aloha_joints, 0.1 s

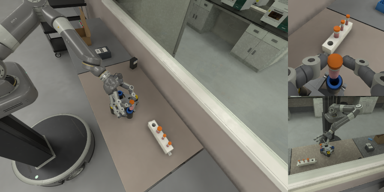R joints -36 74 -77 128 -44 -21 -137, 501 -401 198, 25 -81 -54, -96 -29 1, 23, tips 0 -26 175, 30 95 176, 0 20 177, -30 94 176. Torso joints 675. Camera 226 -703 788, 48 38 -79, 72 -69 11
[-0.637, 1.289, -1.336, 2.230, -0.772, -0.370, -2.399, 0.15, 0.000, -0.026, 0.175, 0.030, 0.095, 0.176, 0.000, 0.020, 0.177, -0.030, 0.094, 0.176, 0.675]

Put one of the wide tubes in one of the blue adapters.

[-0.663, 1.306, -1.342, 2.259, -0.739, -0.399, -2.403, 0.05, 0.000, -0.020, 0.173, 0.030, 0.095, 0.176, 0.000, 0.011, 0.174, -0.030, 0.094, 0.176, 0.675]
